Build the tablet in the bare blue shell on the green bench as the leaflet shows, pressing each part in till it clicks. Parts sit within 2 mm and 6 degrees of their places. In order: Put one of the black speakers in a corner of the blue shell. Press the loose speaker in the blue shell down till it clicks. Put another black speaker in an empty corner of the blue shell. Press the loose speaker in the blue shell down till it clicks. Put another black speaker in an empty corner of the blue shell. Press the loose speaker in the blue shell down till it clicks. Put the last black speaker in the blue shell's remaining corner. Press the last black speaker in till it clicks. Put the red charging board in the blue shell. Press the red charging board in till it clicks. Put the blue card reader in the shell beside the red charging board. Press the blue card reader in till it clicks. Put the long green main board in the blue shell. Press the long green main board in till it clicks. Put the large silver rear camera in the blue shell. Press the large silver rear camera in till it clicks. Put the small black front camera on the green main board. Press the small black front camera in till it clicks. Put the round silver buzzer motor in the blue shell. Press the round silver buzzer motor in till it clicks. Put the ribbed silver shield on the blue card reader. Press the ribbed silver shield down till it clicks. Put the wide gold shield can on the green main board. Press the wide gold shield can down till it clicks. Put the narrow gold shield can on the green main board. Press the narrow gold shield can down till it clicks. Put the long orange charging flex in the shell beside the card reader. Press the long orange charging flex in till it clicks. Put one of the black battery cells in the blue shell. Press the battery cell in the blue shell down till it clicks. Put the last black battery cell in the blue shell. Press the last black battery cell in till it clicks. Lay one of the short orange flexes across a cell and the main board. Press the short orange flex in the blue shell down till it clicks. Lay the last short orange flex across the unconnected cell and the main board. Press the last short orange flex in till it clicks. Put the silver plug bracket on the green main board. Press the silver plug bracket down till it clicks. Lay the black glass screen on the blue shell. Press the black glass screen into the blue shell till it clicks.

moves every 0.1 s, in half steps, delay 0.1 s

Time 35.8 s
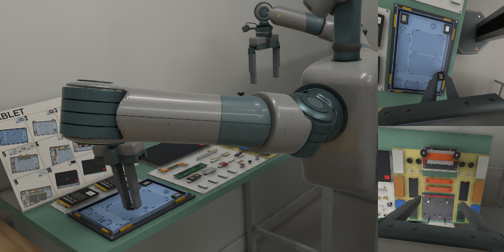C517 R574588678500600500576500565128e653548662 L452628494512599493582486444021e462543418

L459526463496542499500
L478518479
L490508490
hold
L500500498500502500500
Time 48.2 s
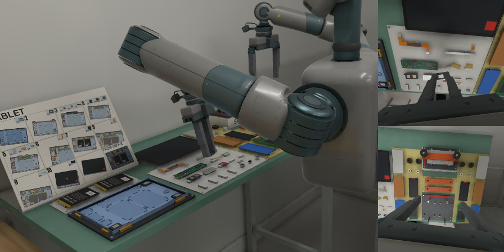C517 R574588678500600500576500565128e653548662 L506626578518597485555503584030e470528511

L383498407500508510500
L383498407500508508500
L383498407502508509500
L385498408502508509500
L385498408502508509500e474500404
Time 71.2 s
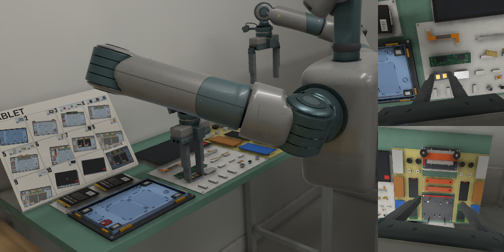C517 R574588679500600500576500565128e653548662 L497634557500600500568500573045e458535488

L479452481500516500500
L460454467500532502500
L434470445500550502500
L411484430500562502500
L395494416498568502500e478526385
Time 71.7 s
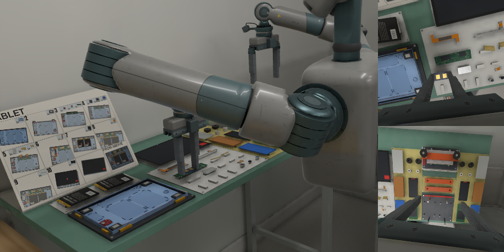C517 R574588679500600500576500565128e653548662 L488627550499600500583500555045e456534475

L390498413498570502500e484526384
L390498411498572502500e490526385
L390498413500572502500e496528387
L390498411500572502500e500530387
L388500410500572502500e504532395
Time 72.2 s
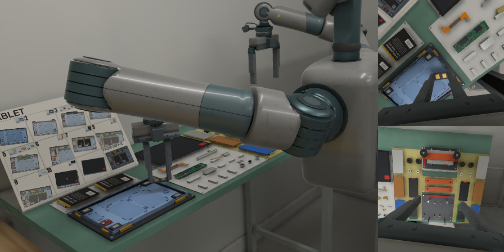C517 R574588678500600500576500565128e653548662 L466626533499600500600501509043e454539451

L388500410499574504500e507532401
L388500410499574504500e511528410
L388498410500574502500
L390500413500572502500
L400510421502572502500
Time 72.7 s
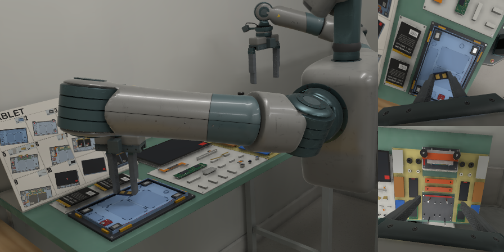C517 R574588678500600500576500565128e653548662 L445627517498600501593502464043e456545431

L416520433501568504500
L437526450501556504500
L458524466500542502500
L478518481
hold
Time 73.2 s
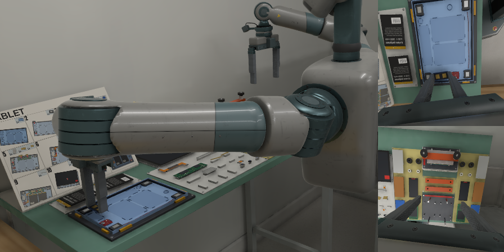C517 R574588678500600500576500565128e653548662 L431631506498600503572503430043e458551424

L499502496500504502500
hold
hold
hold
L500498498
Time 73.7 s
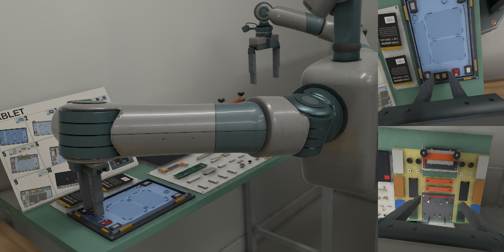C517 R574588678500600500576500565128e653548662 L430631506497600502569504428043e458551424

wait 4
L502498500
hold
hold
L502508498
L502518498
L502520498e496504509
Le499498504
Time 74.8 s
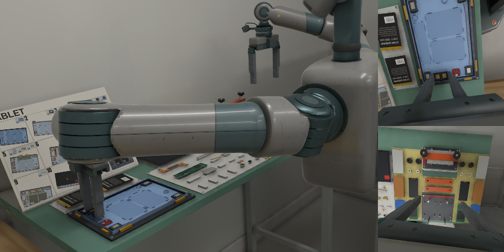C517 R574588678500600500576500565128e653548662 L430633506497600502569503428043e458552424

hold
L500500500502500500510
L500500500500500500506
L500500498
hold
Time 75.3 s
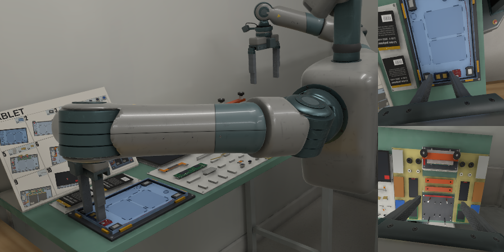C517 R574588678500600500576500565128e653548662 L430634506497600502569504428049e458551424

hold
hold
hold
L502490498498500498500
L503484497495500495460
L502484498495500495460
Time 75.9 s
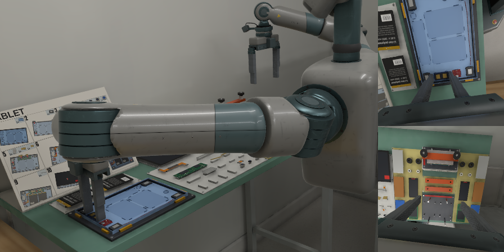C517 R574588678500600500576500565128e653548662 L430634506498600502569503428049e457551425

L500490498497500497463
L502494498
L502498498
L500504498
L500512498
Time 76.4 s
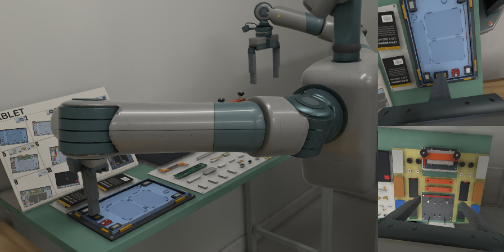C517 R574588678500600500576500565128e653548662 L430633506500600500569500428000e457550426

L500522498
L500528498
L502522498
hold
L503520497500500498500
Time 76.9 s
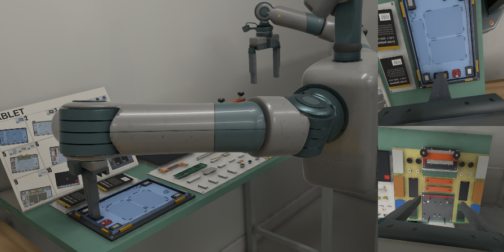C517 R574588678500600500576500565128e653548662 L430635506499600500569501428000e457551426

hold
hold
hold
L502490498
L506462501500500498540
L521448517500500500540
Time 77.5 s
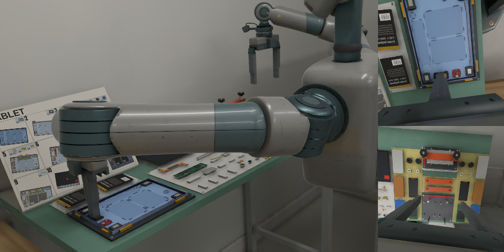C517 R574588678500600500576500565128e652548662 L430634506500600500569500428000e457551426

L541444537500500500540
L568462564500500500516e489468551
L586480584e484470572
L599492599e483470590
L604498604
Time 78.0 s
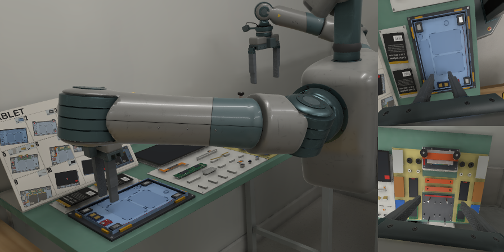C517 R574588678500600500576500565128e653548662 L445627521500600500569500428044e455545436

L606498607
L608498605
L608498605502498500500
L608498605e498482624
L608498605e505480630
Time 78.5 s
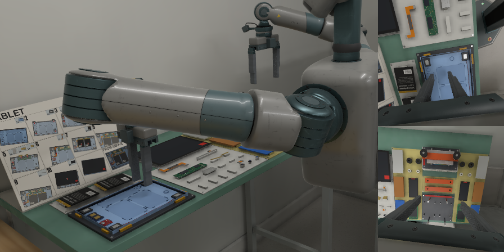C517 R574588678500600500576500565128e653548662 L464627540499600500570500429044e453541458

L608498605e512480634
L608500605e518486635
L604500604
L594502594
L581504579
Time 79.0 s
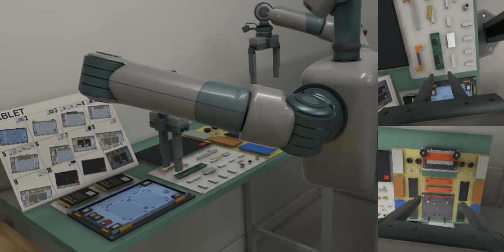C517 R574588679500600500576500565128e653548662 L485627562499600500570500429044e456538485

L559512558
L541518537
L522514519
hold
L504502501
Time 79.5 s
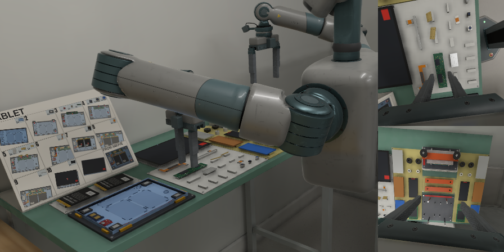C517 R574588678500600500576500565128e653548662 L493629570500600500570500429044e459539496

hold
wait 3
L500498498500498500500
L500500498
L506510501
L509522506
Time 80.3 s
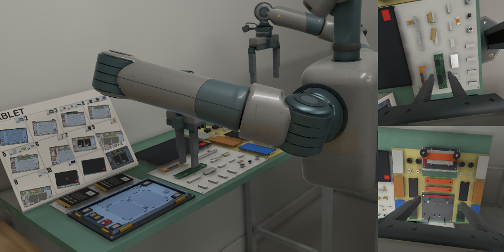C517 R574588678500600500576500565128e653548662 L494630571500600500571500429044e459540496

L509528506
L505526503
L502518500
L500510498e501502504
hold
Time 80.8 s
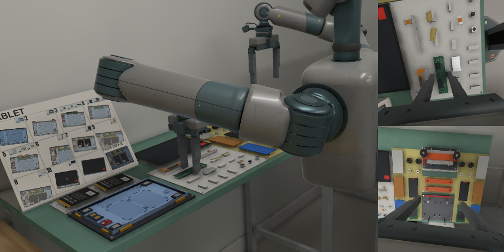C517 R574588679500600500576500565128e653548662 L494635572500600500571500429044e459543498

hold
hold
hold
L500498498500500500476
hold
hold
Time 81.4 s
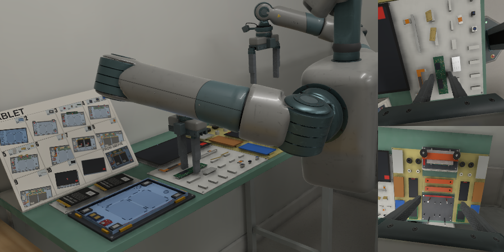C517 R574588678500600500576500565128e653548662 L495635572500600500571500429031e459542498

hold
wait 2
L499478496
L495458493
L478448479502500500500
L457454464
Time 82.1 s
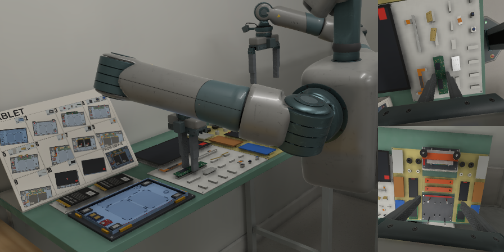C517 R574588679500600500576500565128e653548662 L494631572500600500571500429031e459539496

L427470441503500503500
L404484424505500505500
L390494413505500505500e474504384
L384498410505500505500
L382498409505500507500
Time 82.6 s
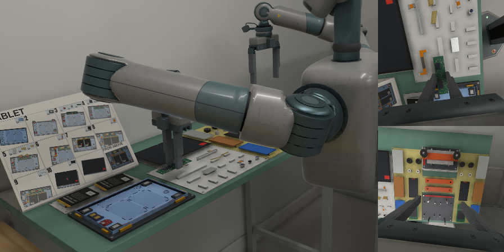C517 R574588678500600500576500565128e653548662 L478627559498600503571504429031e454539475

L383498407505500507500
L383498407505500507500e494516384
L384500410505500507500e499518391
L395508418505500505500e502520406
L409518429505500505500
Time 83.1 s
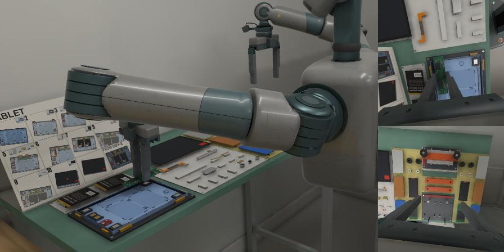C517 R574588678500600500576500565128e653548662 L454627541494600507570509429031e453542451

L432526444503500505500
L455526462503500505500
L474518478
hold
hold
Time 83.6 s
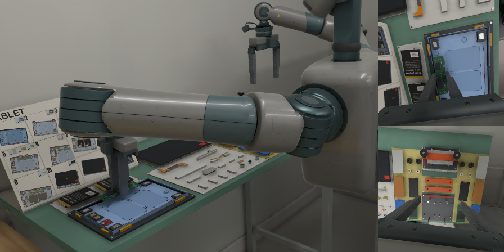C517 R574588678500600500576500565128e653548662 L442631532491599509570513430031e453546443

hold
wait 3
L502506498
L502512498
L502514498
L500510498
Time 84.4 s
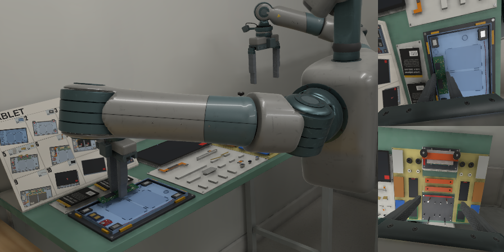C517 R574588678500600500576500565128e653548662 L442633532491599509570513430031e453547443

hold
L500502498500500500510
L500500498500498500506
hold
hold
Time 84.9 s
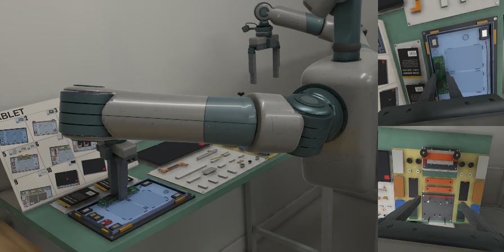C517 R574588678500600500576500565128e653548662 L442634532491599509570513430031e453548443

hold
hold
hold
hold
L500492498490500490500
L500484498481500482463
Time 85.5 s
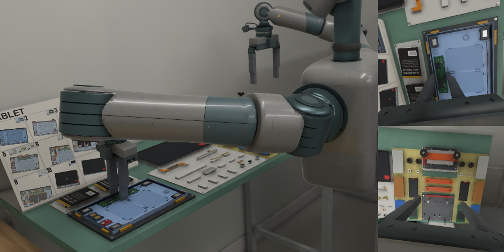C517 R574588678500600500576500565128e653548662 L442634532492599508571511430037e453548444

L502484498481502482500
hold
hold
hold
L500506498
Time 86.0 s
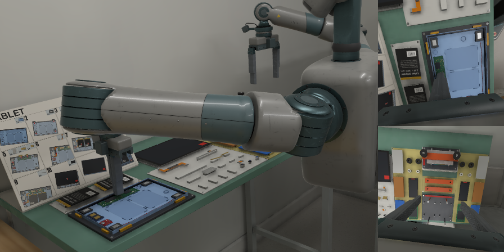C517 R574588678500600500576500565128e653548662 L442632532500600500571500429000e452547449

L500516498
L500526498
L500530498
L500524498
hold
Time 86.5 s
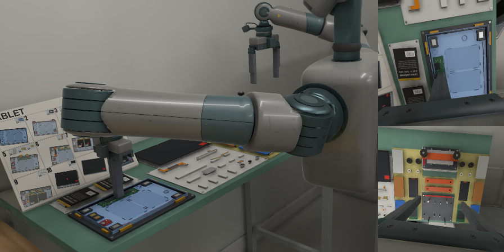C517 R574588678500600500576500565128e653548662 L442635532499600500571500429000e452548450

hold
hold
L500490498e502490500
R498498498 L504462499502498498525
L519446506502488498500
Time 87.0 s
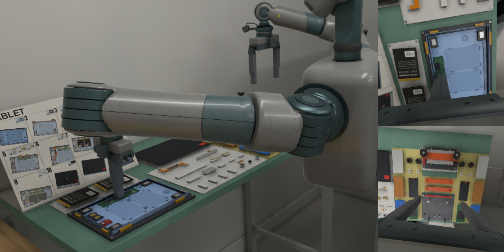C517 R574589679500600500576500565128e653548662 L442634533500600499571500429013e452547450

L542442513502474500500
L572460526500462500500
L596480537500452500500
L615492547500446498500e503472560
L626498550500444498500
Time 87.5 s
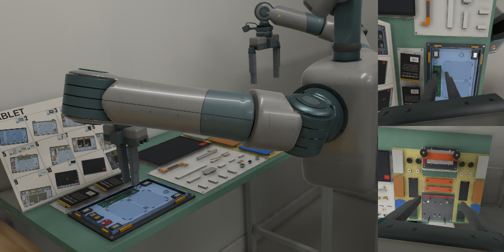C517 R574588678500600500576500565128e653548662 L456626538499600500586501450025e453541455

L632498551500444498500
L634498551500444500500
L634498553500444500500e514470597
L634498553500444498500e520468605
L634500551500444498500
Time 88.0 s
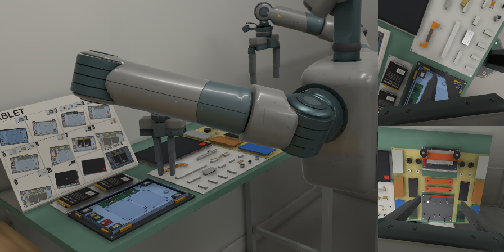C517 R574588678500600500576500565128e653548662 L483626550499600500599501486025e456534473

L634500551500444498500
L634500551502444498500
L634498551502442498500
L634498551500442498500e554470620
L632498551500444498500
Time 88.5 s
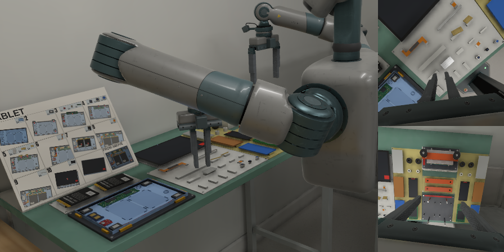C517 R574588678500600500576500565128e653548662 L512626562500600500596500529025e463528496

L628498550500444500500
L620500548500444500500
L606502541502444500500
L587506533502446498500
L563510522502456498500
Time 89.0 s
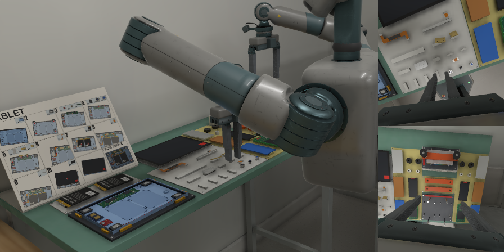C517 R574588679500600500576500565128e653548662 L532627571499600500580501560025e477523518

L542514513500468498500
L523510507
L512506503
hold
L502500498502498500500
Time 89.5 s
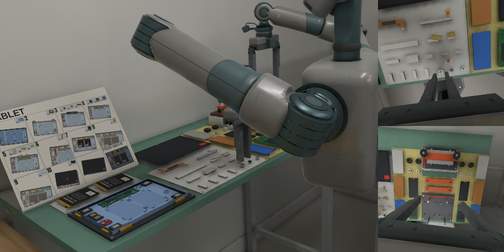C517 R574588678500600500576500565128e653548662 L538629573500600500571500571025e481523523

hold
hold
L501498496500500500500
hold
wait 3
L522474476
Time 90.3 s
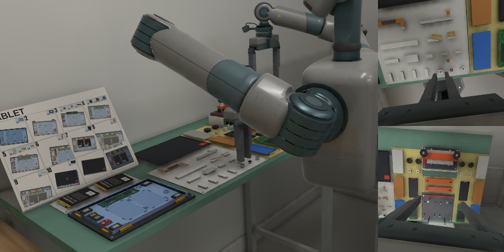C517 R574588678500600500576500565128e653548662 L538629573500600500570500571025e481523523

L543454454
L550446449e521450486
L542456456
L526472473
hold
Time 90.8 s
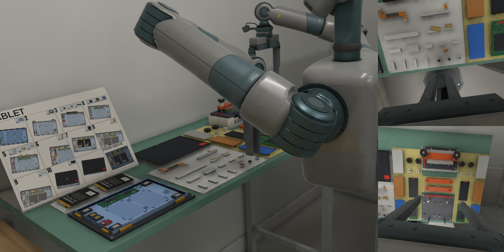C517 R574588678500600500576500565128e653548662 L545621565500600501570500571025e484515520

hold
L501498496
hold
hold
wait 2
L477524520500504500500
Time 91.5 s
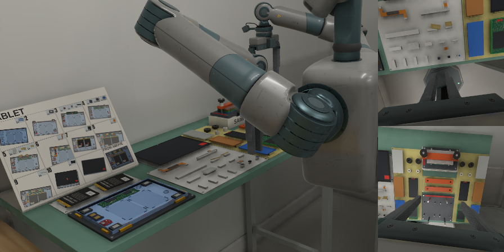C517 R574588678500600500576500565128e653548662 L546620565500600500570500571025e485515520

L457546540500506500500
L449552546500506500500
L457542538
L475524521502504500500
hold
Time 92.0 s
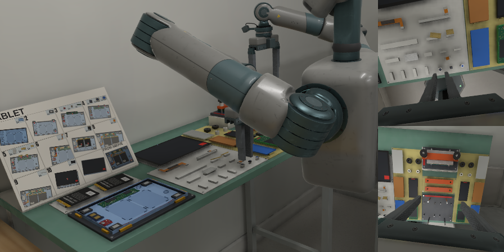C517 R574588679500600500576500565128e653548662 L538629572500600499572500569025e481523522

hold
hold
hold
hold
hold
hold
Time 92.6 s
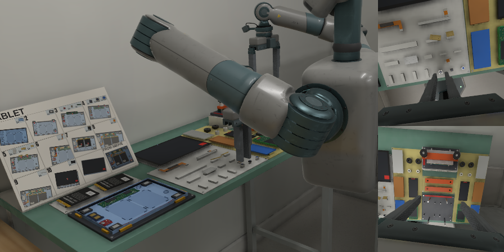C517 R574588678500600500576500565128e653548662 L538629573500600500573500568025e481523522

hold
L495510503500498500500
L492522507500496500500
L492528507
L495526503
L498518500
L500510498
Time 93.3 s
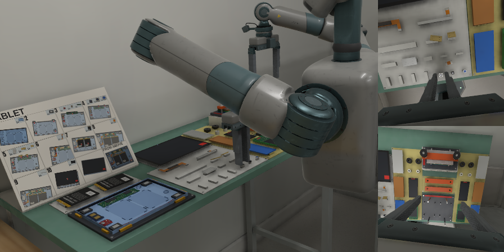C517 R574588679500600500576500565128e653548662 L537633574500600500572500570025e480526524

hold
L501502496
hold
L500500498500500500475
hold
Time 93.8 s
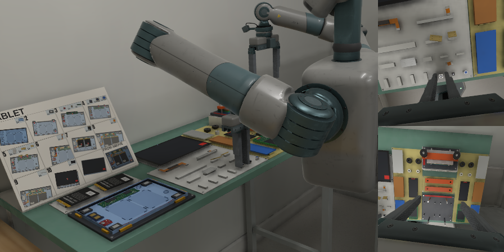C517 R574588678500600500576500565128e653548662 L537635574500600500572500570016e480527524

L500498498
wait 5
L501498496
hold
hold
L499480496
L493462494
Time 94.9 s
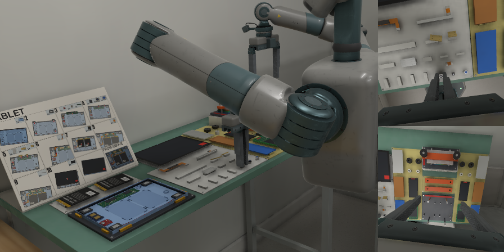C517 R574588678500600500576500565128e653548662 L537634574500600500572500570012e480527524

L476452489
L451454481
L418470470e451490424
L392484462500500498500e440504409
L372494456e433512395
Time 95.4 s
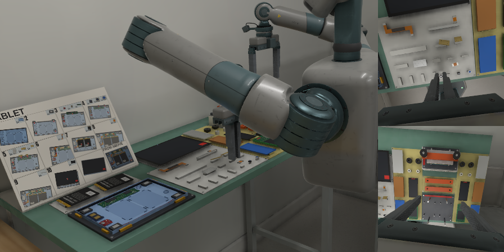C517 R574588678500600500576500565128e653548662 L525627570500600500572499569012e473523512

L367496453e435518392
L365498452502498500500e442520391
L365498452e449522393
L363500452e455524396
L363500452500500500500e462524400
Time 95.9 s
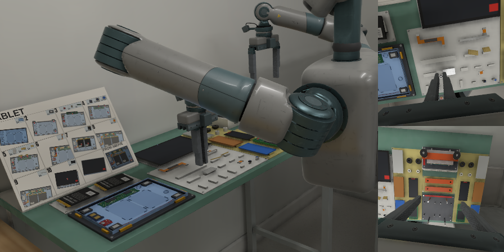C517 R574588678500600500576500565128e653548662 L495626560501600501571498570012e462527490

L363498454
L363498454502500500500
L363498452
L367500453502498500500
L381510456
